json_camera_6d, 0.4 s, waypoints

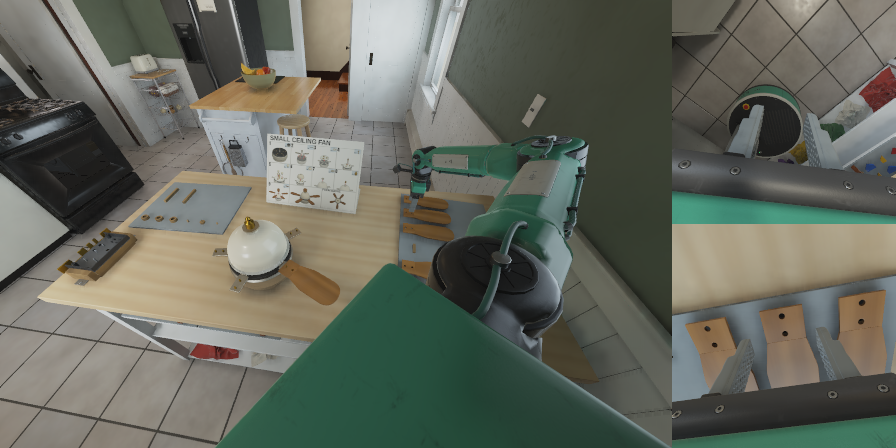R 317 -86 935, 0 71 71, 22 -69 69, 65. L -521 517 15, 0 71 71, -45 -63 63, 42. Base. Head -47 45. Camera 675, 0 -71 -71
{"right": {"position": [0.317, -0.086, 0.935], "rotation": [-0.975, -0.156, 0.160, 0.224, -0.691, 0.687], "gripper": 0.065}, "left": {"position": [-0.521, 0.517, 0.015], "rotation": [-0.894, 0.313, -0.321, -0.448, -0.632, 0.633], "gripper": 0.042}, "base": [0.000, 0.000, 0.000], "head": [-0.821, 0.786]}

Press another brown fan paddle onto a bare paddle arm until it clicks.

{"right": {"position": [0.316, -0.083, 0.937], "rotation": [-0.975, -0.156, 0.160, 0.224, -0.691, 0.688], "gripper": 0.065}, "left": {"position": [-0.521, 0.517, 0.015], "rotation": [-0.894, 0.313, -0.321, -0.448, -0.633, 0.632], "gripper": 0.042}, "base": [0.000, 0.000, 0.000], "head": [-0.820, 0.786]}
